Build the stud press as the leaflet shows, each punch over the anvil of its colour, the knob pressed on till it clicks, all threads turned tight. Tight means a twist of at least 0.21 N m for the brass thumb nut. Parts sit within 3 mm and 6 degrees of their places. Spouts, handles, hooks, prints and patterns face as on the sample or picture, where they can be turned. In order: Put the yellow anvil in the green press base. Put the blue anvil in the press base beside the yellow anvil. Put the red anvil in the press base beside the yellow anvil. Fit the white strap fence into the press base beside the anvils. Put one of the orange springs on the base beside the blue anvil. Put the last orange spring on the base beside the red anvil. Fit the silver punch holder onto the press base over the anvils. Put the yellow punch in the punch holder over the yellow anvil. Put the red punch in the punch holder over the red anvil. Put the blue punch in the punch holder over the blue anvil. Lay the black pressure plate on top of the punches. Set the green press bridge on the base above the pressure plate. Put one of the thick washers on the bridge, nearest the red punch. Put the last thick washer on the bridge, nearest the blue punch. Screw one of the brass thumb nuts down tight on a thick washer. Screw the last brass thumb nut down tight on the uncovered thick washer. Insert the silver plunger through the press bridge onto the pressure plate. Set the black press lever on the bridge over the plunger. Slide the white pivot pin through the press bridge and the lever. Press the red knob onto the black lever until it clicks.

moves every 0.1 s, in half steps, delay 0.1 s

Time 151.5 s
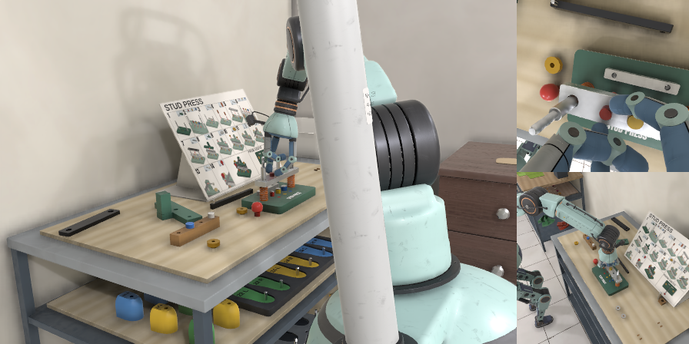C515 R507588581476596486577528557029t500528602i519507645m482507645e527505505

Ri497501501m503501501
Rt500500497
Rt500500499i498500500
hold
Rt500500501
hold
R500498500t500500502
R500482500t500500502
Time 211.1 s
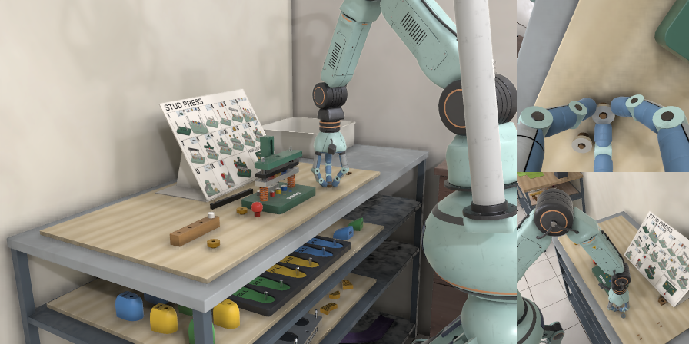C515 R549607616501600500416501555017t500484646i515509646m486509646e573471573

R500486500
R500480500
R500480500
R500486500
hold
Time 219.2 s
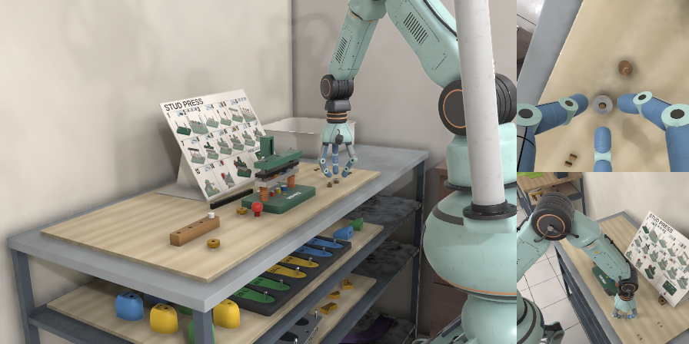C515 R556602625501600500417501555034t500475647i522512646m478512647e578471576

R500514500
R502520501
R502520501501500503500
R500514500
R500506500
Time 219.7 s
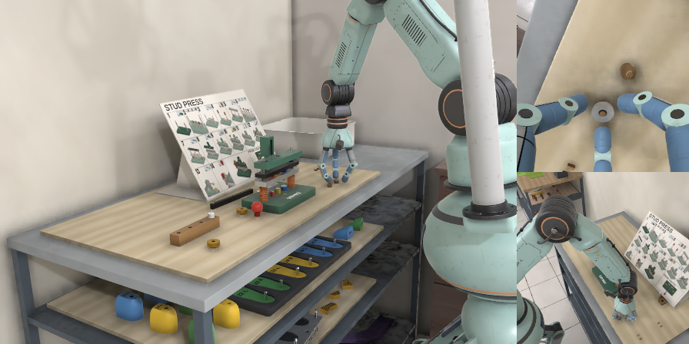C515 R556607625500600500417500555034t500475647i522512646m478512647e577473578

hold
hold
Rt500505500i496498500m505497500
hold
Rt500505500m505497500
Rt500505500i496498500m505497500
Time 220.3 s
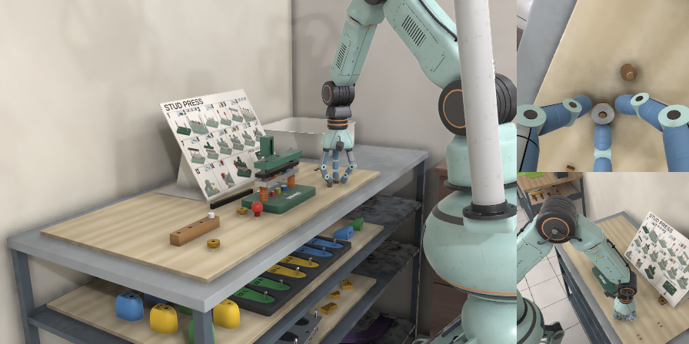C515 R556607625500600500417500555024t500480647i518511646m483510647e577473578

Rt500505500i496498500m505497500
Rt500505500i496498500m505497500
Rt500501500i500499500m502499499
Rt500504498i496497498m506497497
Rt500506497i492495496m509495495
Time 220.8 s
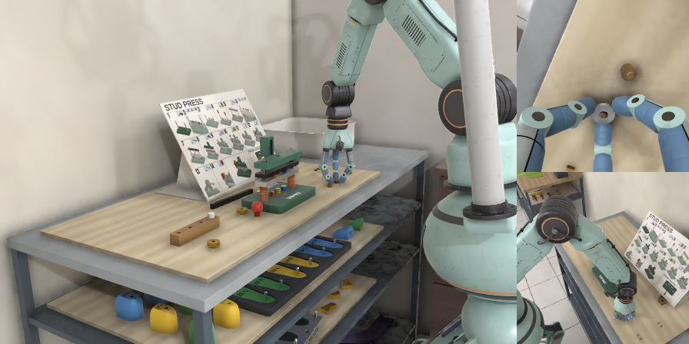C515 R556607626500600500417500555019t500483647i516509647m486508647e577473578

Ri492496496
Rt500506497m507495496
hold
hold
R500492500i494496497
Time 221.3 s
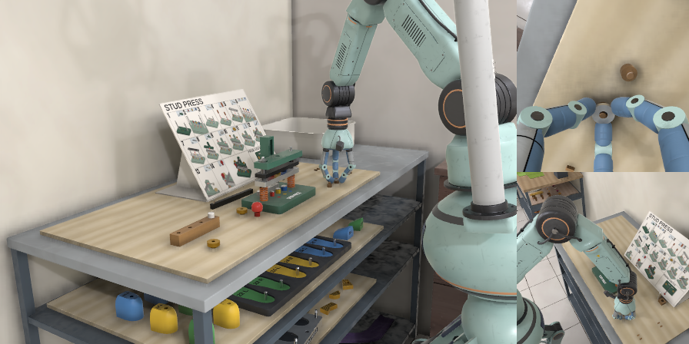C515 R556606625500600500417500555017t500484647i515509646m487508647e577473578

R500482500
R500480500
R500482500
R500488500
Rm506494496
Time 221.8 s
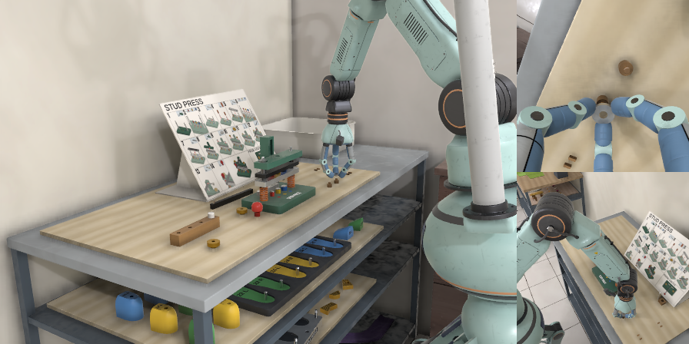C515 R556602626500600500417500555017t500483647i515509646m487508647e578471576

hold
hold
R493478496
R485454490499502502500
R469438477497506501500
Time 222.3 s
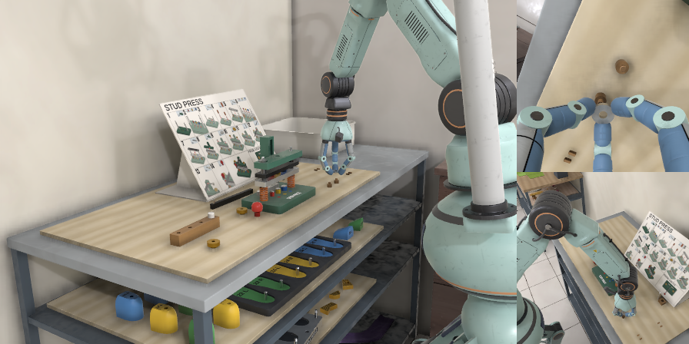C515 R554597625499600500417499556017t500483647i515509646m487508646e579468573

R452428466498508499500
R438426459498510499500
R432430454496512500500
R428438452496512498500
R425442450496512498500
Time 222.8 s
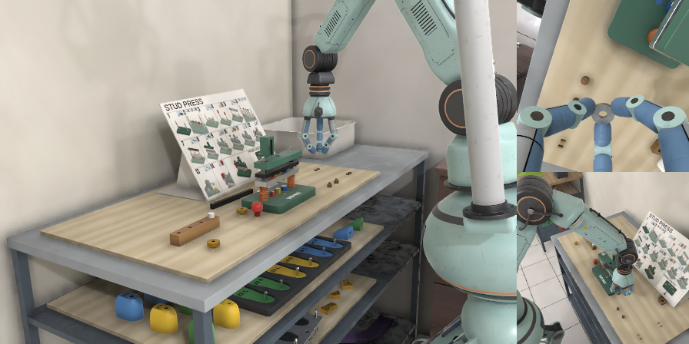C515 R535577612501600498424502564017t500483647i515509646m487508646e579461560

R423456449498510499500
R426470451498508499500m505495497
R447496464498506499500
R468516479
R487516491
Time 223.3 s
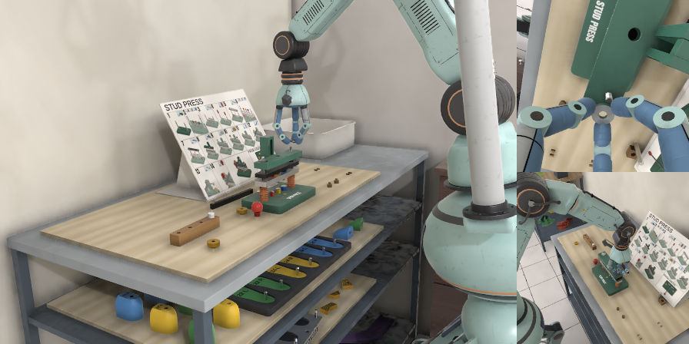C515 R521574602502600497427503569018t500483647i515509646m486507646e574461555

hold
hold
hold
R500504500497500501500i495495497
R500508500
